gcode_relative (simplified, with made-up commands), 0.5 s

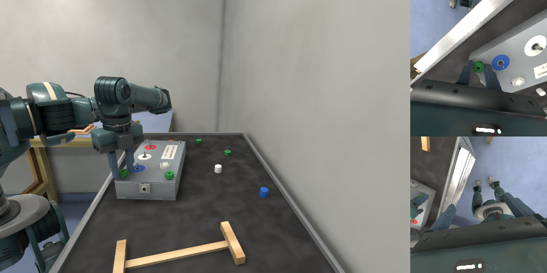R 284 52 1300, 0 0 -100, 0 -100 0, 110. L 287 301 1161, 0 0 -100, -2 100 0, 29. Base. Camera 778 105 1457, -65 66 -37, 70 71 3

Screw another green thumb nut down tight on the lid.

T2 G91 G1 X0.0 Y0.0 Z0.0 A-0.1 B0.4 C59.7 S29.2
